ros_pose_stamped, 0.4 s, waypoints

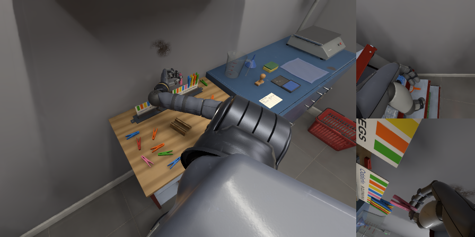R 441 -638 180, -41 -91 -7, 91 -41 5, 7, tips 15 34 123, 24 57 125, 6 56 125, -10 43 56, -22 41 51. L 552 350 211, 0 0 -100, -98 -19 0, 36, tips 15 -21 124, 24 -72 125, 6 -73 125, -10 -40 66, -21 -39 60. Base. Head -58 52. Camera 91 -64 664, 33 -53 -79, -85 -53 0
right_pose: {position: {x: 0.4409, y: -0.6381, z: 0.1804}, orientation: {x: 0.624, y: 0.381, z: -0.564, w: 0.385}}
right_gripper: {position: 0.0071}
right_thumb: {thumb_x: 0.0145, thumb_y: 0.0344, thumb_z: 0.1233}
right_index: {index_x: 0.0239, index_y: 0.0567, index_z: 0.1250}
right_middle: {middle_x: 0.0059, middle_y: 0.0563, middle_z: 0.1249}
right_ring: {ring_x: -0.0101, ring_y: 0.0427, ring_z: 0.0557}
right_little: {little_x: -0.0218, little_y: 0.0414, little_z: 0.0509}
left_pose: {position: {x: 0.5515, y: 0.3497, z: 0.2109}, orientation: {x: -0.772, y: 0.636, z: -0.001, w: 0.000}}
left_gripper: {position: 0.0364}
left_thumb: {thumb_x: 0.0152, thumb_y: -0.0211, thumb_z: 0.1239}
left_index: {index_x: 0.0237, index_y: -0.0724, index_z: 0.1251}
left_middle: {middle_x: 0.0064, middle_y: -0.0726, middle_z: 0.1251}
left_ring: {ring_x: -0.0099, ring_y: -0.0404, ring_z: 0.0661}
left_little: {little_x: -0.0211, little_y: -0.0395, little_z: 0.0597}
base: {forward: 0.0000, left: 0.0000, turn_left: 0.000}
head: {pan: -1.015, tilt: 0.903}

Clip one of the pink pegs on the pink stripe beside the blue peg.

right_pose: {position: {x: 0.4426, y: -0.6444, z: 0.1757}, orientation: {x: 0.624, y: 0.384, z: -0.561, w: 0.385}}
right_gripper: {position: 0.0000}
right_thumb: {thumb_x: 0.0174, thumb_y: 0.0512, thumb_z: 0.1174}
right_index: {index_x: 0.0218, index_y: 0.0463, index_z: 0.1211}
right_middle: {middle_x: 0.0055, middle_y: 0.0492, middle_z: 0.1216}
right_ring: {ring_x: -0.0106, ring_y: 0.0423, ring_z: 0.0561}
right_little: {little_x: -0.0211, little_y: 0.0406, little_z: 0.0516}
left_pose: {position: {x: 0.5508, y: 0.3498, z: 0.2112}, orientation: {x: -0.772, y: 0.636, z: -0.002, w: 0.000}}
left_gripper: {position: 0.0362}
left_thumb: {thumb_x: 0.0153, thumb_y: -0.0206, thumb_z: 0.1239}
left_index: {index_x: 0.0237, index_y: -0.0723, index_z: 0.1250}
left_middle: {middle_x: 0.0063, middle_y: -0.0727, middle_z: 0.1251}
left_ring: {ring_x: -0.0100, ring_y: -0.0405, ring_z: 0.0657}
left_little: {little_x: -0.0207, little_y: -0.0395, little_z: 0.0597}
